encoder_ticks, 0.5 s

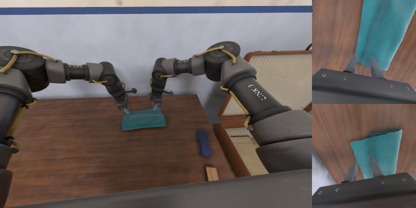R joints 97 5 -116 76 -59 15 71, 578 -43 190, -1 13 -99, -100 -6 0, 36. L joints 99 18 -119 89 -56 12 76, 566 134 189, 0 -13 -99, -100 -6 0, 36. Torso joints 697. Base. Head -6 49. Camera 129 -8 730, 66 -7 -75, -10 -100 0
3152,2101,727,2915,1373,2222,2857,36,3179,2248,692,3056,1405,2182,2908,36,697,0,0,2048,1983,2603

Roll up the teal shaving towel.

3107,2004,665,2788,1347,2229,2825,32,3138,2159,644,2962,1381,2170,2906,32,696,0,0,2048,1983,2603
